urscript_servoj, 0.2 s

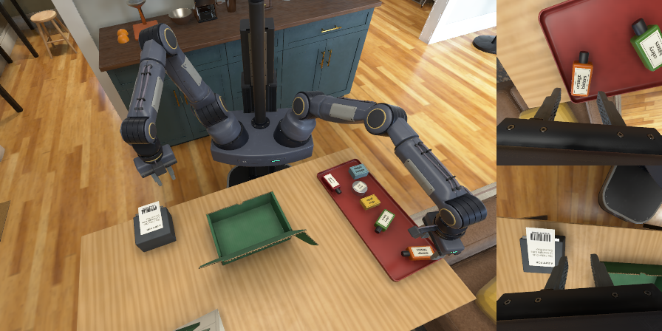R joints -12 9 -19 94 -17 76 -32, 414 -320 212, -2 0 -100, -49 87 1, 35. L joints 24 56 11 33 -36 83 75, 613 498 91, -1 14 -99, -100 -3 0, 57. Torso joints 428. Base. Camera 915 -4 901, -62 -5 -78, 0 100 -6
servoj([-0.2040, 0.1656, -0.3340, 1.6402, -0.3015, 1.3289, -0.5669]) # right
rq_move(173) # right
servoj([0.4202, 0.9752, 0.1976, 0.5760, -0.6307, 1.4542, 1.3124]) # left
rq_move(123) # left
set_torso([0.428])
set_base([0.000, 0.000, 0.0000])

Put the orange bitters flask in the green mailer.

servoj([0.4418, 1.0004, 0.1858, 0.6242, -0.6268, 1.3826, 1.3450]) # left
